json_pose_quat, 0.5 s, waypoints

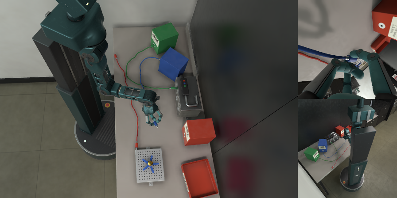R 433 -2 954, 49 -30 -82, 65 -50 58, 25, tips 0 29 106, 14 8 149, -14 8 149. Base. Camera 536 -509 2377, -13 40 -91, 89 44 7
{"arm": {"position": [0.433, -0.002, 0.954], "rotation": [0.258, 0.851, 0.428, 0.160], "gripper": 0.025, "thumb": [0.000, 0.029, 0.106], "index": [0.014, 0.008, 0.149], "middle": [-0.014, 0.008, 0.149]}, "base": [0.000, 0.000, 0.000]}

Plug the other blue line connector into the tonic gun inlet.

{"arm": {"position": [0.463, 0.048, 0.945], "rotation": [0.282, 0.671, 0.665, 0.166], "gripper": 0.010, "index": [-0.001, -0.002, 0.138], "middle": [0.002, -0.001, 0.139]}}
